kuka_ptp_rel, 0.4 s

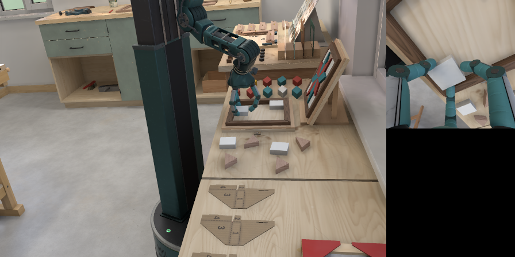R joints 10 -15 90 18 -109 28, 216 9 57, 2 0 -100, 79 -61 2, 53, tips 0 -38 153, 25 14 151, -33 19 152. Torso joints 836. Base. Camera 845 -1175 635, -54 73 -43, 83 55 -11

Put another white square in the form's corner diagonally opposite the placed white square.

PTP_REL {A1 0.76, A2 0.06, A3 -1.80, A4 -0.41, A5 1.97, A6 -1.70}
GRIP(38.5)
